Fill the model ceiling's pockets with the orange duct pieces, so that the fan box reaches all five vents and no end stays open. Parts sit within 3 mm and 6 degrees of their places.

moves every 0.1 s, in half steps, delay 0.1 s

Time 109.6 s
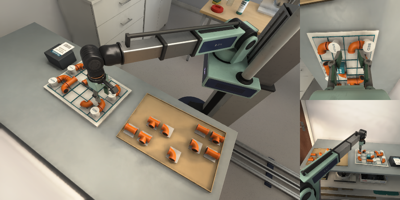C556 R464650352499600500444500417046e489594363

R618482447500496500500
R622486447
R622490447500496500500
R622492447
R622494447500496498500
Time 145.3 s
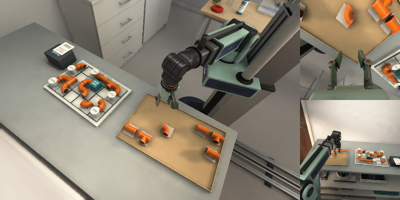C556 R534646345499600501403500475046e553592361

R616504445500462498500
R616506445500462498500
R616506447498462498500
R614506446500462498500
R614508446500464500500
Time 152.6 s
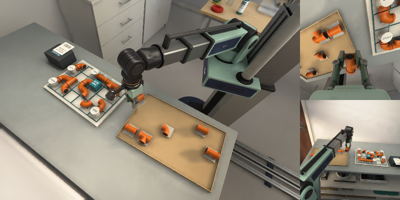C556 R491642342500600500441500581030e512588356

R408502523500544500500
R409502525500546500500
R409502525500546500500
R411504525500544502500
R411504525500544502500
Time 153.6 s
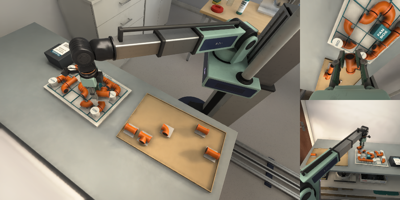C556 R450644354500600500508500600030e472590364

R409512525500544500500
R411512525500546502500
R411516525500544502500
R415520524500542500500
R422522521500538500500
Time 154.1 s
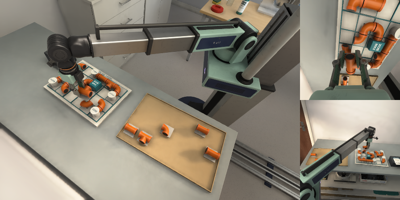C556 R429647359500600500542500591030e453592368

R438526517500530500500
R457528512500522502500
R477528505500512500500
R490522503
R498512500500502500500
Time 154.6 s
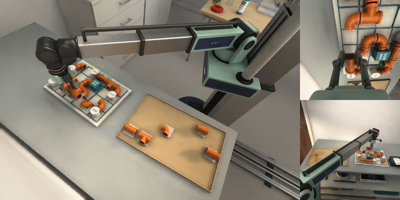C556 R420653361500600500556500583030e444597370

hold
hold
hold
R500508500
R500520500
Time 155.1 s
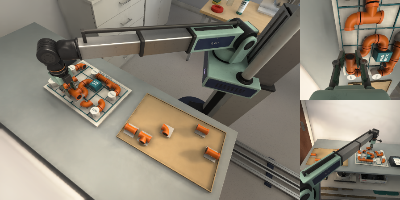C556 R420654362500600500556500583030e444598370

R500534502
R498542502
R500544500
R500542500
R500532500
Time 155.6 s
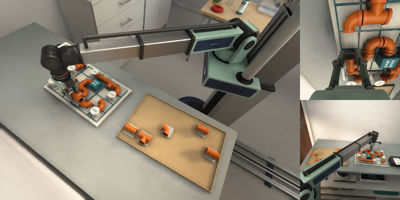C556 R420662362500600500556500583030e443605370

R500524500
R500518500
R500512500
hold
hold
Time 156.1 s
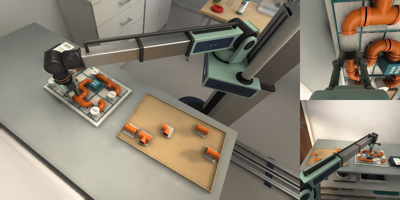C556 R420667362500600500556500583030e443610370

R500502500500500500510
R500502500500500500509
hold
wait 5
R500488500
R500472500
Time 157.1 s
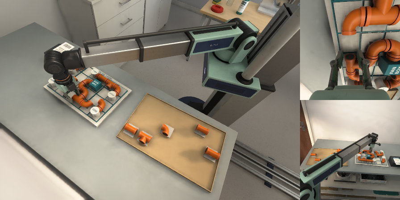C556 R420667362500600500556500583039e443610370

R500452500
R502442500
R511444494
R524452486500500500507
R549462473500498500500
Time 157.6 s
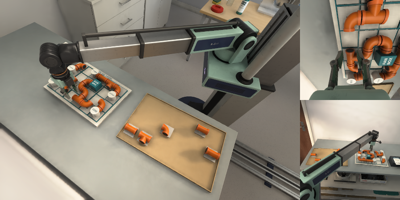C556 R421656361500600500556500583039e445599369

R571470462
R594474449500496500500
R607480443500496500500
R614488438500496500500
R617492439500496500500
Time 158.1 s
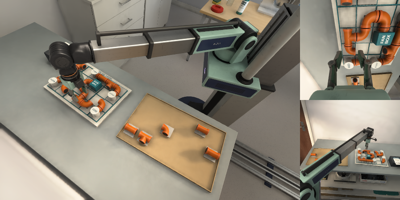C556 R440650351500600500555500584046e465595360

R616496437500496500500
R616498437500496498500
R616502437500496498500
R616506437500494498500
R616510437
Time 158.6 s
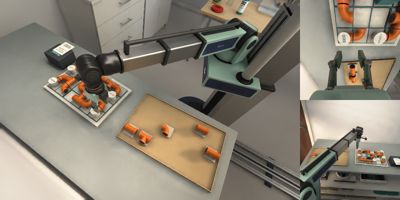C556 R464649338500600500552500585046e485594351

R617514439500496500500
R609520442500496500500
R598526448
R573532459
R551536473500498498500
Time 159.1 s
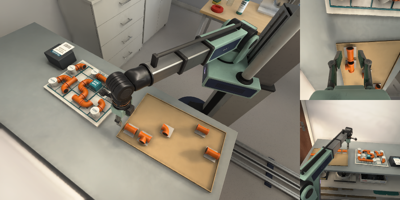C556 R491654324500600501549500587046e512599338

R526532486
R511522494
R502512498
R500506500
hold
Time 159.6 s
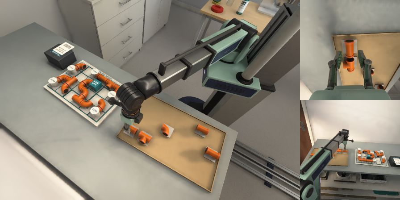C556 R496659321500600501548499587046e515603337

hold
hold
R500508500
R500518500
R500528500
R500534498
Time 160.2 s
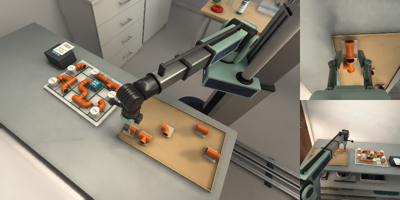C556 R496661321500600500548499587046e515604337

R500534500
R500532500
R500524500
R500516500
hold
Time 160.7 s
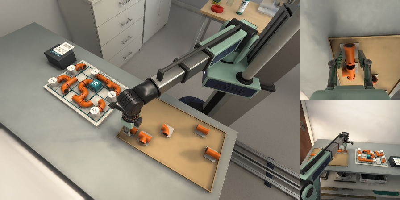C556 R496668321500600500548499587046e515611337

R500504500
hold
R500502500498500500472
hold
hold
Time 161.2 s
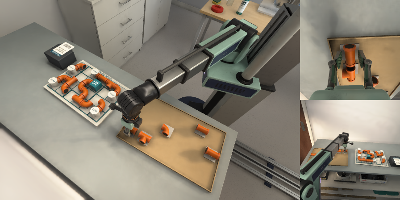C556 R496669321500600500548500587045e515611337

hold
hold
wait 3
R500488500
R500474500
R500454500
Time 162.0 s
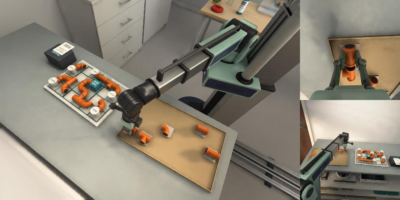C556 R496667321500600500548500587026e515610337

R498440500
R489434506
R474436514
R448442530502502500500
R425450541
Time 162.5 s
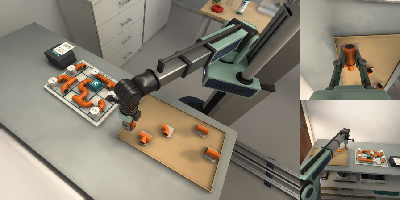C556 R493655323500600499548500587026e513600338

R406460551500504500500
R397468557500504500500
R393476559
R391482560500504502500
R391488560
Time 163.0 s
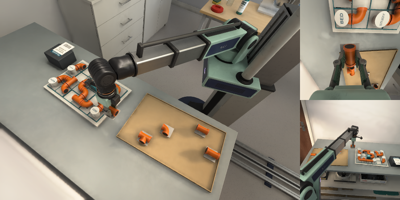C556 R471646335501600500551500586026e494592347

R389490560500504502500
R389494560
R389496560502504500500
R390500562
R390504562500504500500
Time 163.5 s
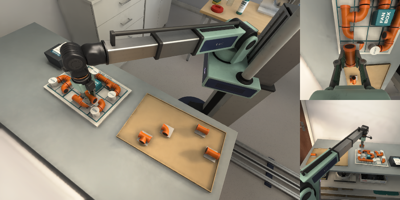C556 R443645350500600500553500585026e466590360

R391510560
R393514559500504502500
R401518554
R412522549500504502500
R435528537500502500500
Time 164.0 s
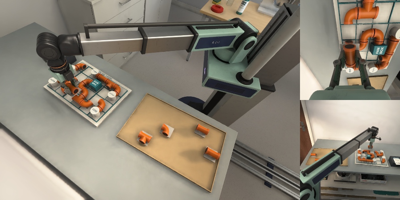C556 R420648362500600500556500583026e443593370

R455532524
R477528511
R490522503
hold
hold
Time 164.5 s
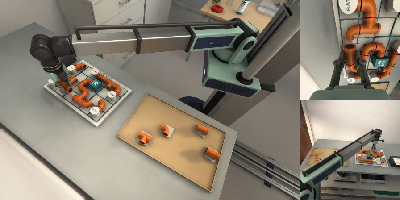C556 R414654366500600500556500583026e437598373

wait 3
R502510500
R502520500
R502534500
R500542500
R500546500
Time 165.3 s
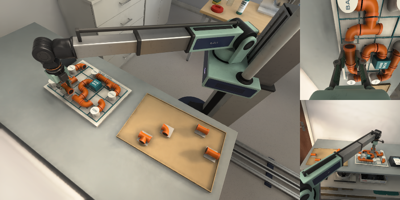C556 R414657366500600500556500583026e438601373

R500542500
R500532500
R500524500
R500518500
R500512500
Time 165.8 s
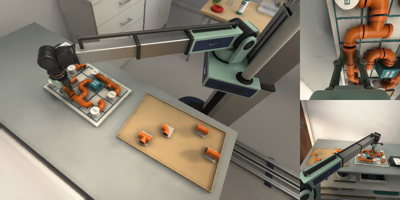C556 R414666366500600500556500583026e438609373

hold
hold
hold
R500500500500502500510
R500500500500502500509
hold
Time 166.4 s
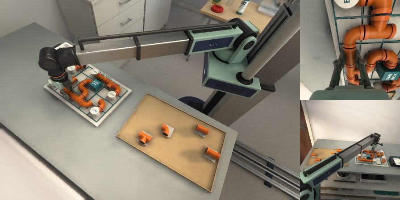C556 R414667366500600500556500583026e438610373

hold
hold
hold
hold
hold
hold
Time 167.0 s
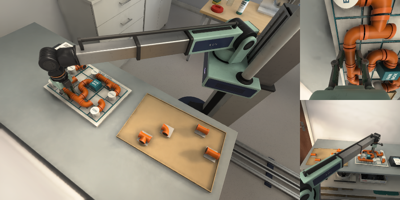C556 R414667366500600500557500582035e438610373

hold
R500488500
R500474500
R500454500
R502442498
R511440494
R526444486500498500511
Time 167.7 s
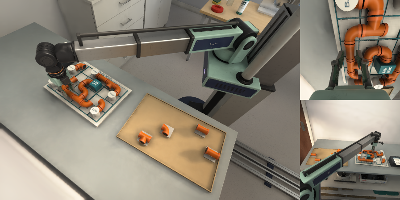C556 R414660366500600500557500582035e438604373

R551456473
R573462459500498500500
R594470449500498500500
R607476443500496500500
R612482438
